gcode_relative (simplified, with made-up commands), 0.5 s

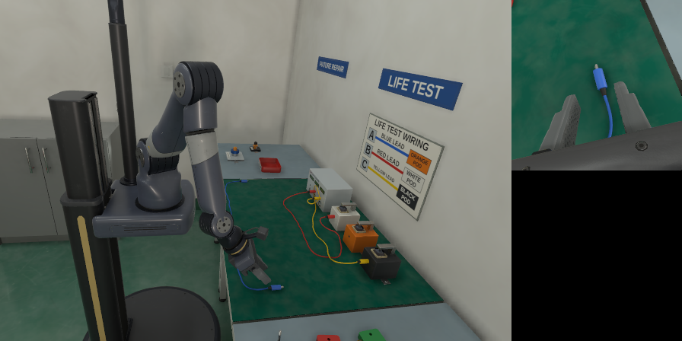R 372 -307 62, 63 -1 -78, -3 -100 -1, 40. Base. Camera 184 -938 665, 19 89 -40, 98 -17 8

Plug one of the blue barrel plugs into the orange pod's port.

G91 G1 X2.6 Y-0.5 Z-7.4
